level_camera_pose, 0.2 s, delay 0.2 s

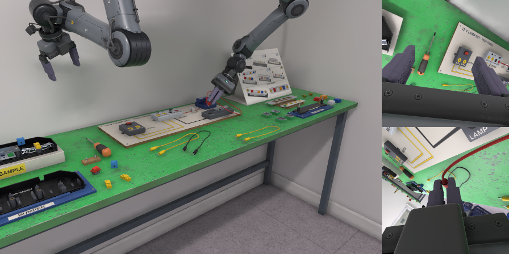R 99 407 1343, -55 71 -44, 79 61 0, 10. L -437 222 1082, 3 91 40, 57 -35 75, 94. Base. Camera 1320, 1 37 93, 100 -2 0
R525602586445571456579561500010 L391555521503591540557465575094 B500500500

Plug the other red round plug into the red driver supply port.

R510600592431572491567568529000
